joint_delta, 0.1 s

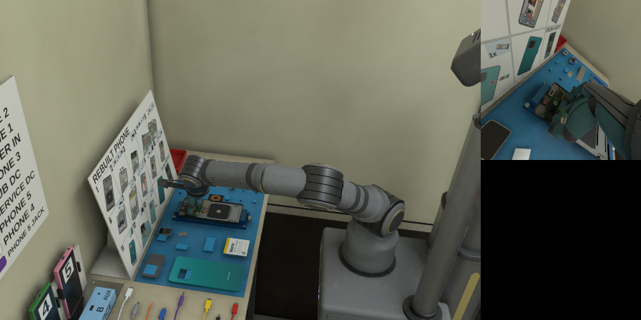R joints -50 50 -66 89 18 60 86, 536 -35 30, 14 13 -98, -7 -99 -14, 5, tips 15 26 91, 15 52 90, 5 36 62. Torso joints 420. Base. Camera 265 979 928, 12 -81 -57, -99 -16 3

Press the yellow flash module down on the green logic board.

R505511512504508489503501t500500500i499502503m500500500
